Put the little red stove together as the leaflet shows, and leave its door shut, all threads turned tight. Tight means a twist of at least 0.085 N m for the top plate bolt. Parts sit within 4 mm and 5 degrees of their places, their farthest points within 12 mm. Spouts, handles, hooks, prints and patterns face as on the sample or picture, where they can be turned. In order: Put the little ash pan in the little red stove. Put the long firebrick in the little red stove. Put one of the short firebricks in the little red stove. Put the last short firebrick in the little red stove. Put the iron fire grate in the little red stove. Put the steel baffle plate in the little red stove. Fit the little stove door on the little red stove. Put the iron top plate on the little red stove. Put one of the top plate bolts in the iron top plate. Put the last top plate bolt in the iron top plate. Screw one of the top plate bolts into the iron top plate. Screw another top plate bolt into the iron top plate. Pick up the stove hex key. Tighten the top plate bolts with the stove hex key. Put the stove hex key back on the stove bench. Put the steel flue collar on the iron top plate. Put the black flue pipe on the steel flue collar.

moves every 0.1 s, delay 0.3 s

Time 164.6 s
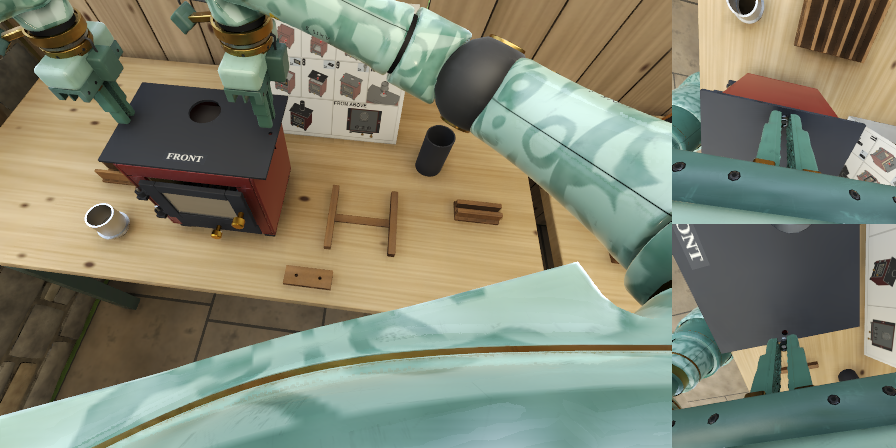C564 R472595342500600499512501599009e539559319 L411602350500600500513500599008e394540280 E486564

hold
hold
R501500499
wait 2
R500500500
hold
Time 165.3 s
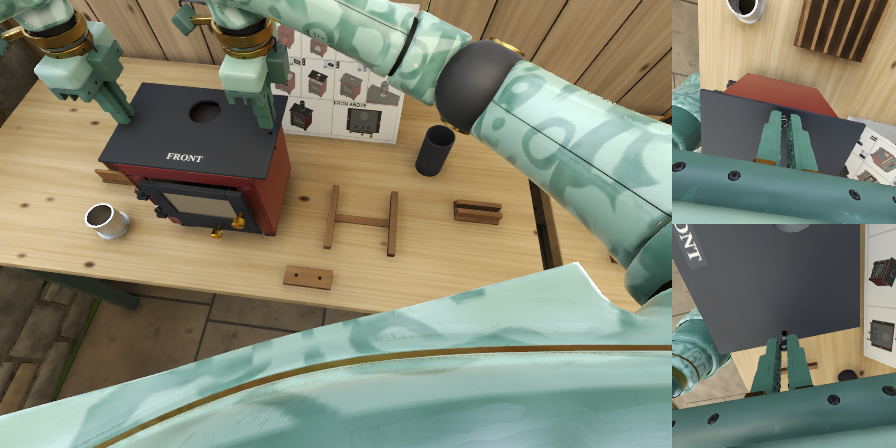C564 R472596342500600500512501599009e539560319 L410602350500600500513500599008e394540280 E486564

R500502500
R499507500500500499500
R499510500
R499509500501500500500
R500506500
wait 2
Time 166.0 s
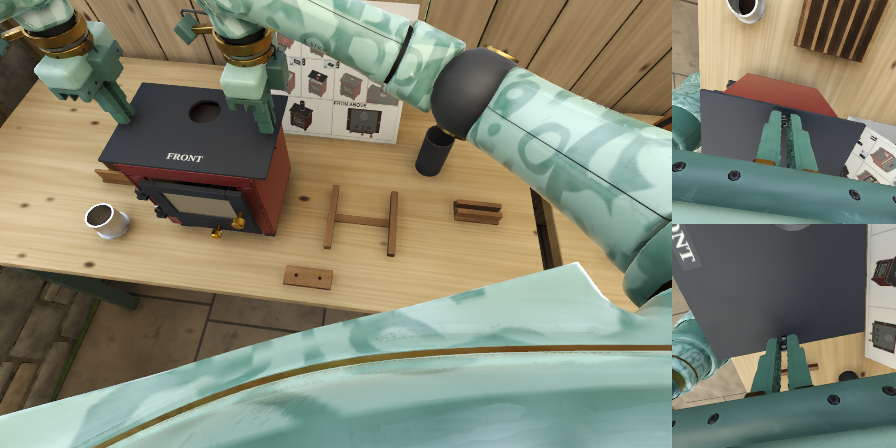C564 R471599342501600499512501599009e538561318 L410602350500600500513500599008e394540280 E486564

hold
hold
hold
R501499501
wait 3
R500500499
R500501499
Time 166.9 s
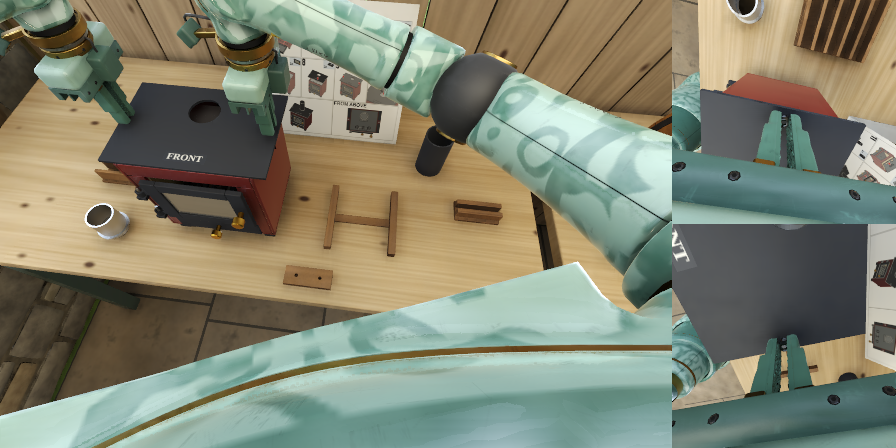C564 R472600342500600500512500599009e538563318 L410602350500600500513500599008e394540280 E486564

R500503499
R500504499
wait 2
R501501500500522500500 L500499500500522500500
R501501500500543500500 L500499500500545500500
R501501500500552500500e503494504 L500499500500554500500
